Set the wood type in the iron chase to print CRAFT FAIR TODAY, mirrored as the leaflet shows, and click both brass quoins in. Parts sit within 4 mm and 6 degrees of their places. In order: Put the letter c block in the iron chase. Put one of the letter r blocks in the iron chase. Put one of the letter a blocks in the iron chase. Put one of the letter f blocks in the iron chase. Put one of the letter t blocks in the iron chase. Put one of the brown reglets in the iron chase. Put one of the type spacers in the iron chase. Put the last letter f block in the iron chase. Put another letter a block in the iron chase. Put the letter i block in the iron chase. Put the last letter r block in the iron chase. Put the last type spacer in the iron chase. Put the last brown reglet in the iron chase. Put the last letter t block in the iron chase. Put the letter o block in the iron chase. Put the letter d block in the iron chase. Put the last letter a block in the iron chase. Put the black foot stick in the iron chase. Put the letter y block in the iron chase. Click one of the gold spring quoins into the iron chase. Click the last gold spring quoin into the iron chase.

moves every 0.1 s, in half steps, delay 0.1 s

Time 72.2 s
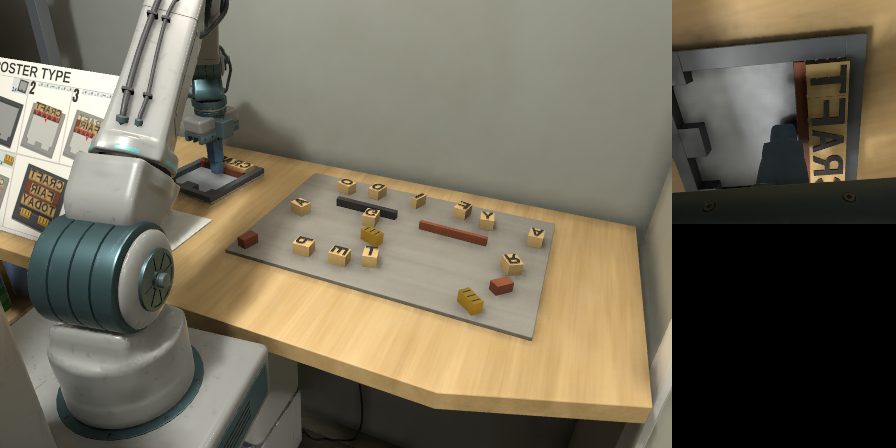C530 R436622509500600500553500585000e452520433

R502458499500500500539
R505452493
R510454481500502500500
R524464460500504500500
R537474437500504500500
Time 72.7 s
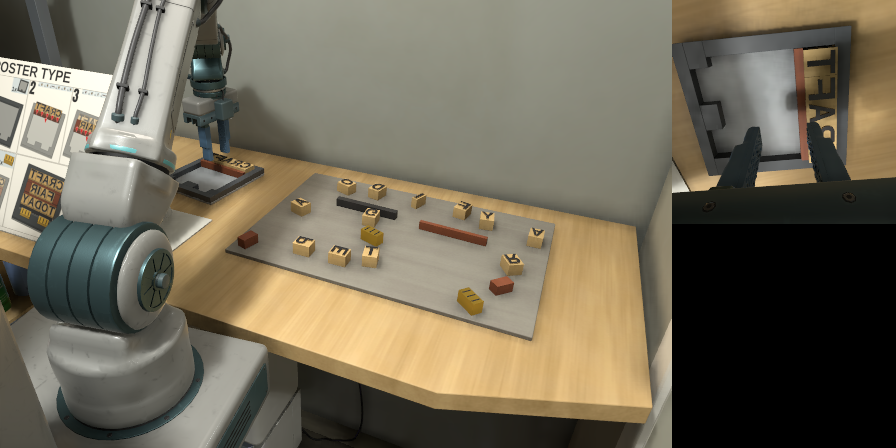C530 R438611506500600500554500584039e452514429

R550486410500506500500
R556496391498508501500
R556502380498508501500
R552504377500508500500
R548506373500508500500
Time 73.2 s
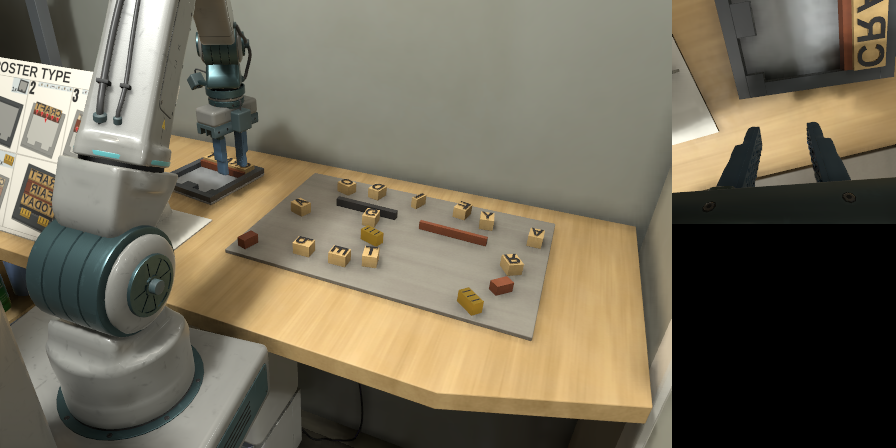C530 R451609481500600500559500581039e456501410

R542508371498510501500
R535512375498508501500
R528512383497508499500
R521512403499506498500
R515510426500504500500
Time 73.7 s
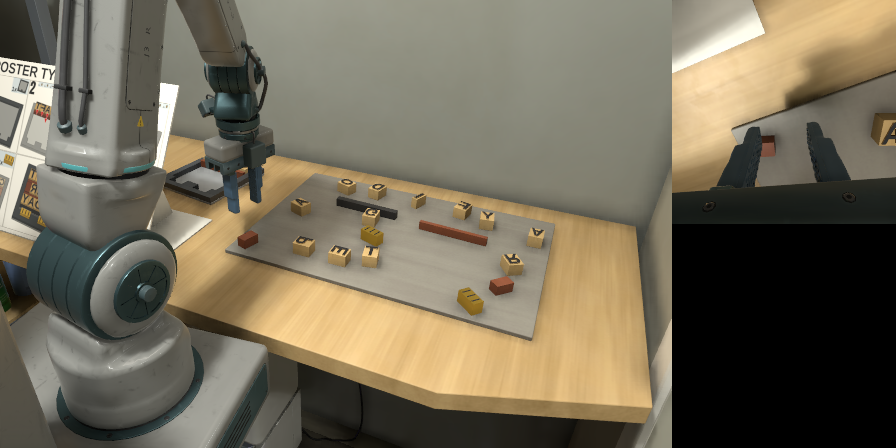C530 R461611449500600500565500576039e453491388

R508508455
R504506478498502501500
R501504493
R501500497
hold
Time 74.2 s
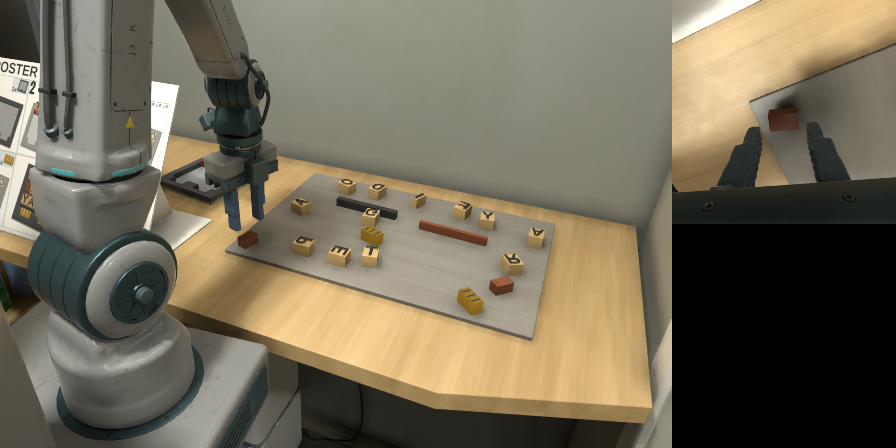C530 R463613441500600500566500575039e451489382

hold
R499510503
R499520503
R500528500
R500528500
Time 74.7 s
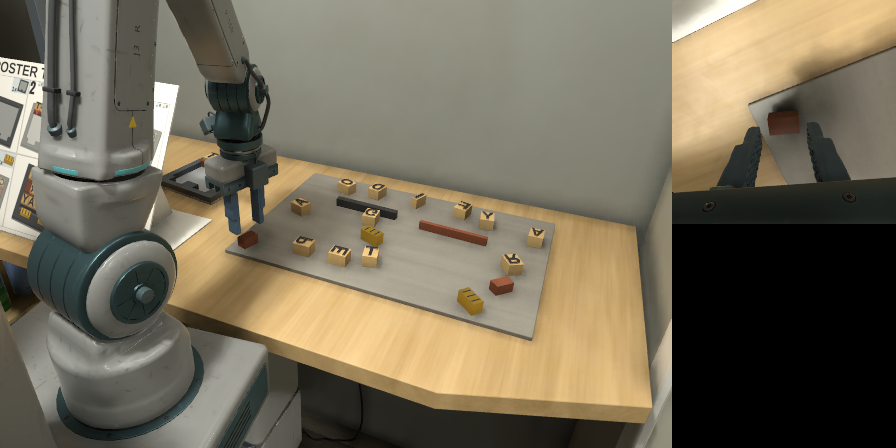C530 R463615441500600500566500575039e452489384

R500524500
R500516500
R500508500
hold
hold
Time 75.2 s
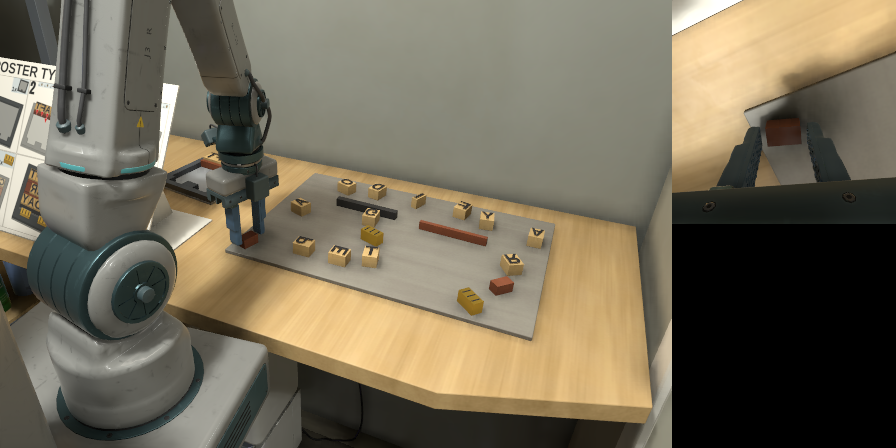C530 R463620441500600500566500575039e454491388

R500500500500500500495
hold
R500502500
hold
hold
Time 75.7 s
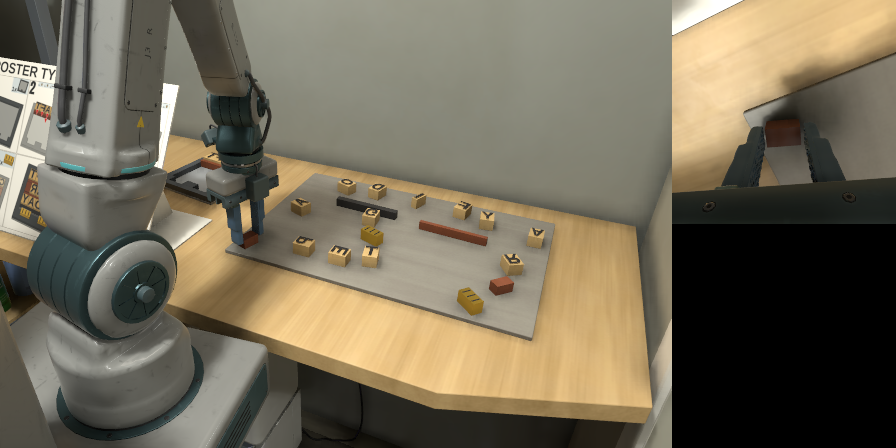C530 R463620441500600500566500575034e454491388

R500500500500500500492
hold
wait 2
R500492500500500500495
R500482500
R500468500
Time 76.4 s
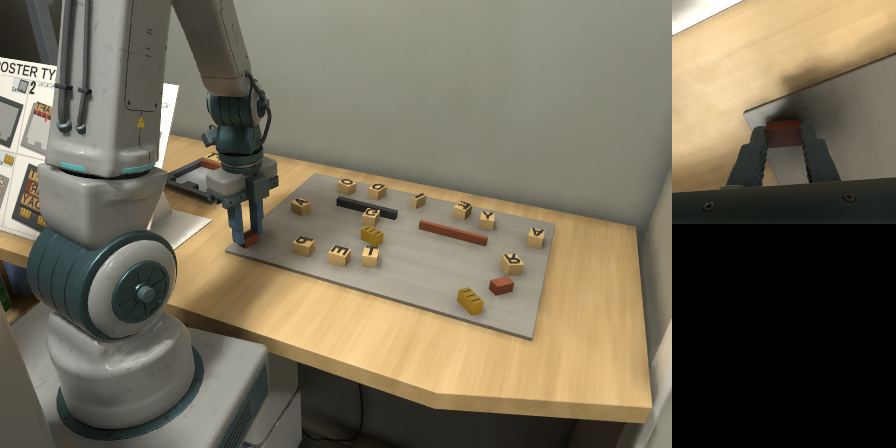C530 R463620441500600500566500575030e454491388

R500458500
R498454508500498500500
R495456521
R491464548500496500500
R488476575500494500500
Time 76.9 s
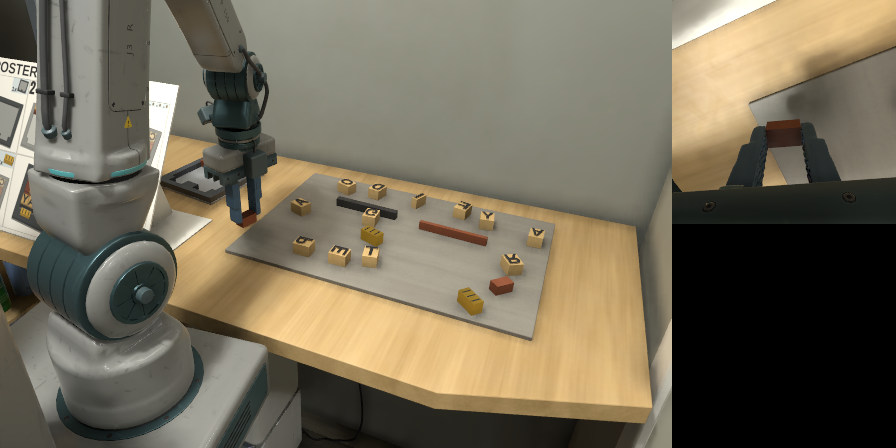C530 R462610443500600500565500576029e450488381

R479490602500492500500
R472500621500492500500
R465506630500490500500
R461512632502490499500
R458518626502490499500
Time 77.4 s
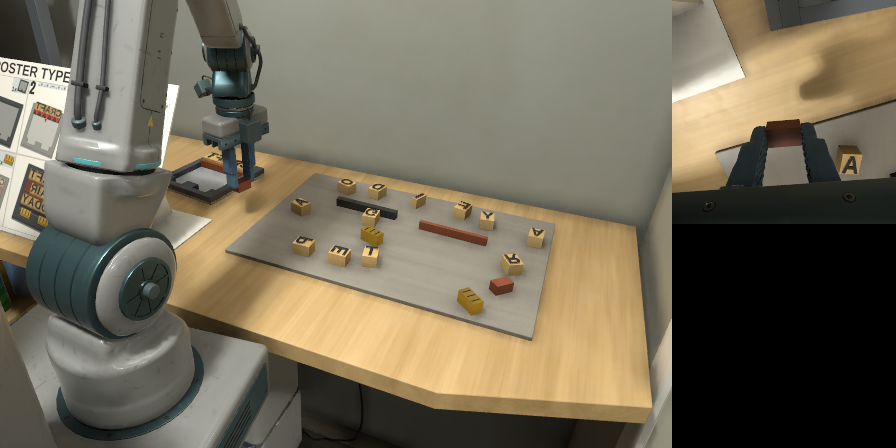C530 R456607469500600499560501580029e456495399

R458522617502490499500
R463522597
R470520572503494501500
R482514543
R492510523
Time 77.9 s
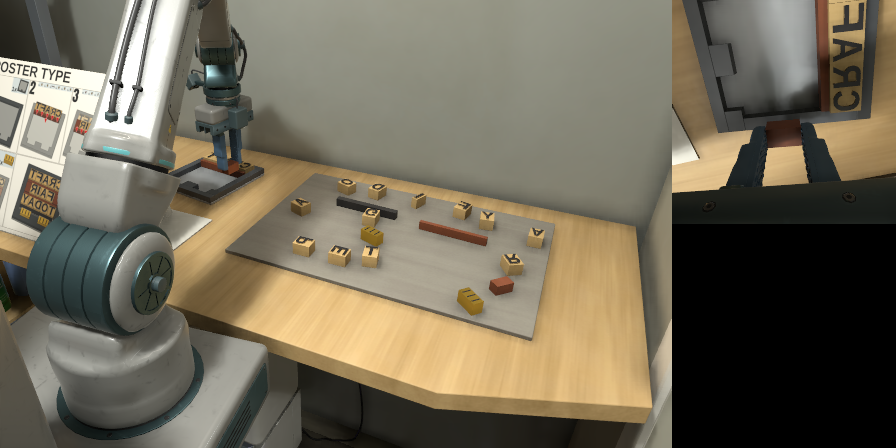C530 R446612496500600500554500584029e456508421

R498504508500500500500
hold
hold
hold
R499506498
R500514500
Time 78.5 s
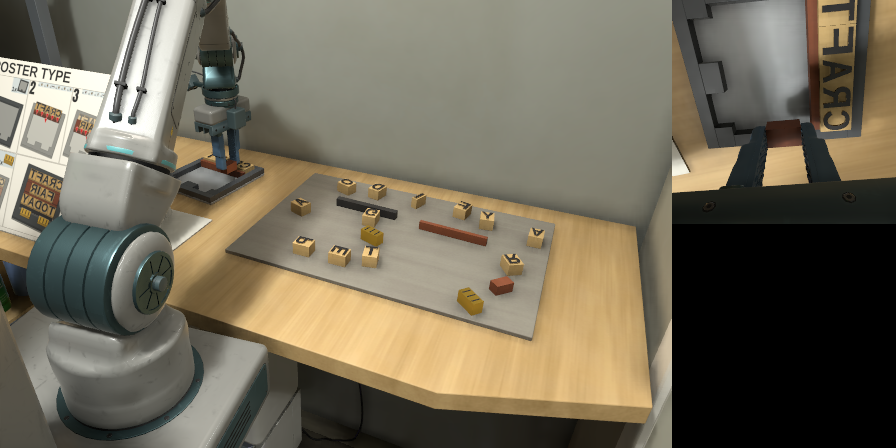C530 R444614499500600500553500585029e456510423

R500522500
R500526500
R500524500
R500520500
R502512499
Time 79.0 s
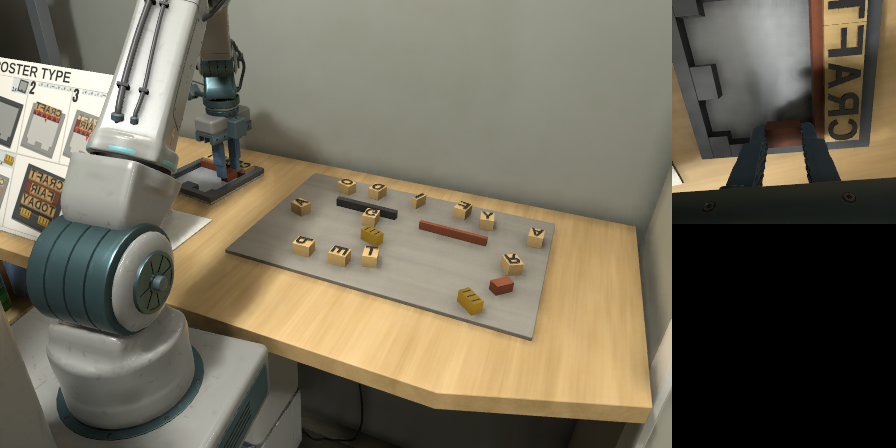C530 R444619499500600500553500585029e456512425

R502506499
R504502498
R504502498
R504500498
hold
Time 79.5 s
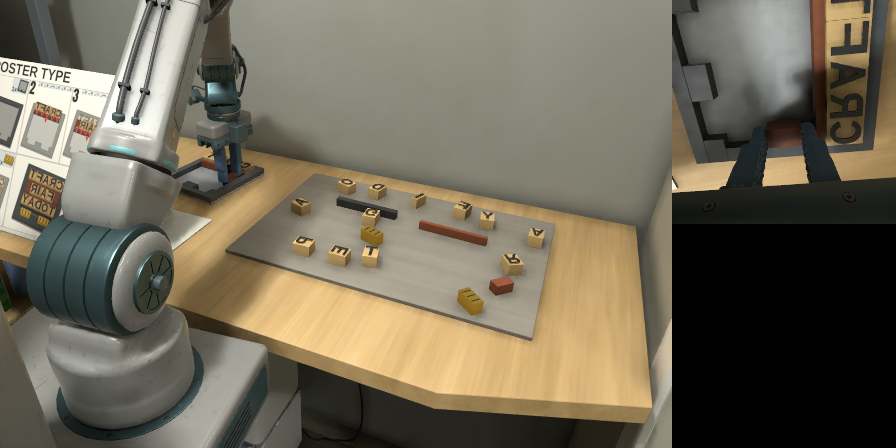C530 R445621499500600500553500585029e456513426

hold
R500500500500500500510
R500500500500500500504
hold
R501494502
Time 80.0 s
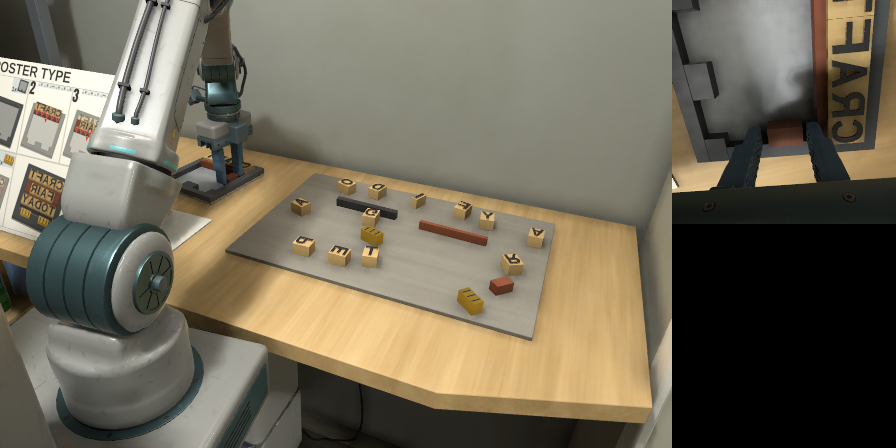C530 R445621498500600500553500585035e456513426

R500484500
R499472498
R502464499500500500506
R508458498
R518460495
